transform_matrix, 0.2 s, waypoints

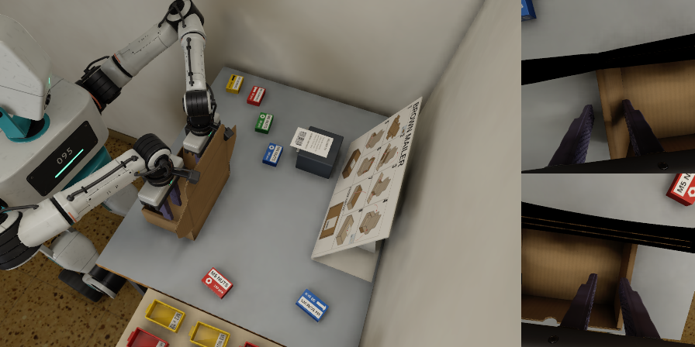R 417 51 84, 1 -1 -100, 12 -99 1, 34. L 393 246 34, 0 0 -100, 12 -99 0, 44. Base. Camera 823 -247 1010, -24 47 -85, 87 49 3
right matrix: 0.993 0.115 0.007 0.417 0.115 -0.993 -0.012 0.051 0.005 0.013 -1.000 0.084; gripper: 0.034
left matrix: 0.993 0.116 0.000 0.393 0.116 -0.993 -0.005 0.246 -0.001 0.005 -1.000 0.034; gripper: 0.044
base: 0.000 0.000 0.000

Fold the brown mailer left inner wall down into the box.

right matrix: 0.993 0.117 -0.002 0.418 0.117 -0.993 0.001 0.051 -0.002 -0.001 -1.000 0.072
left matrix: 0.993 0.116 -0.006 0.395 0.116 -0.993 0.002 0.248 -0.006 -0.002 -1.000 0.033; gripper: 0.007
